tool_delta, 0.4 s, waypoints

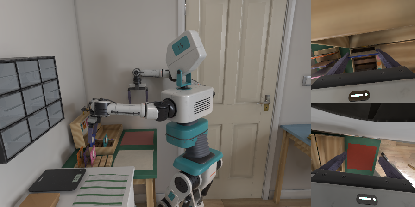R -156 439 1622, 0 100 0, 100 0 -3, 128. L -468 598 1308, -21 98 -1, 0 1 100, 108. Base. Camera 700, -1 27 96, 100 3 0

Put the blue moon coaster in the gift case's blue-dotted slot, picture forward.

R500500500 L499500506500500500515 B500500500
